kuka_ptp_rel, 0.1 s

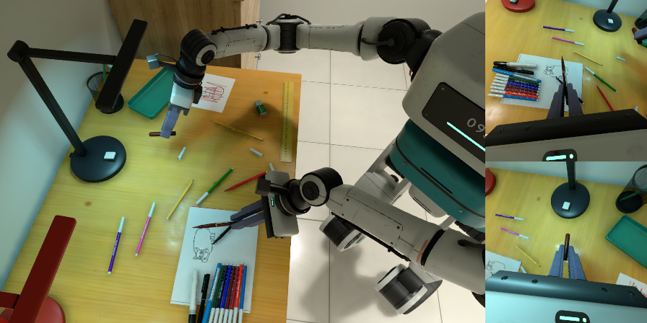R joints 23 63 -3 95 57 -88 43, 517 -532 96, 44 -10 -90, -57 -80 -19, 11. L joints 96 -9 -108 76 -108 46 -109, 519 -219 78, 41 -43 -80, -50 -84 20, 9. Torso joints 266. Camera 725 67 873, -33 -43 -84, -79 61 0

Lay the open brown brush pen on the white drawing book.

R: PTP_REL {A1 -3.60, A2 1.79, A3 2.80, A4 -1.45, A5 1.12, A6 1.43, A7 -2.16}
R: GRIP(0.2)
L: PTP_REL {A1 0.05, A2 -1.72, A3 -1.35, A4 -1.73, A5 -0.30, A6 1.55, A7 -0.96}
L: GRIP(0.0)
